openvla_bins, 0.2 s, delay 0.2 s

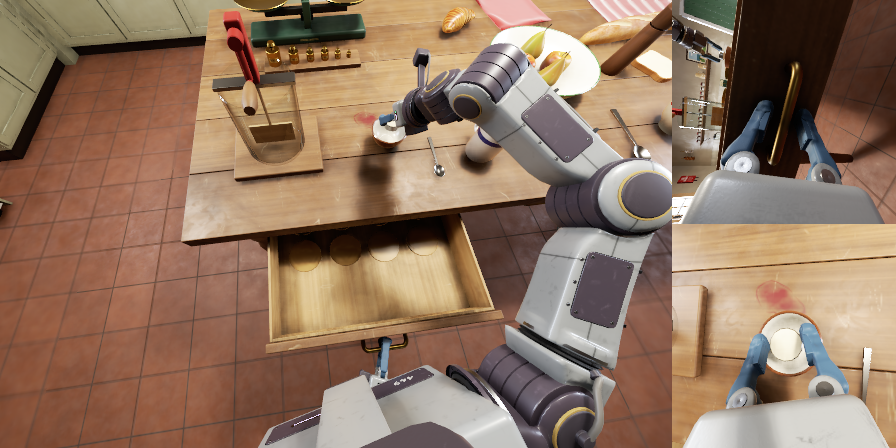R 136 -251 524, -25 -28 93, 93 -35 14, 35. L 111 278 516, 25 -82 51, 2 53 85, 24. Base. Camera 625, 0 -36 -93

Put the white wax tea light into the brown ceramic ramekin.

128 128 128 128 128 128 115 128 128 128 128 128 128 85 129 128 128
